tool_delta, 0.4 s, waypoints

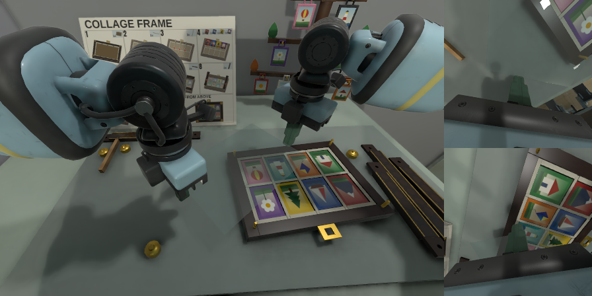R 164 293 327, 0 100 1, 66 1 -76, 0. L -75 294 181, -1 100 0, 66 0 -76, 0. Base. Camera 375, 0 70 71, 100 0 0

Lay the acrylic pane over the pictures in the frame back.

R530573498500498528501 L559509499499502529500 B500500500
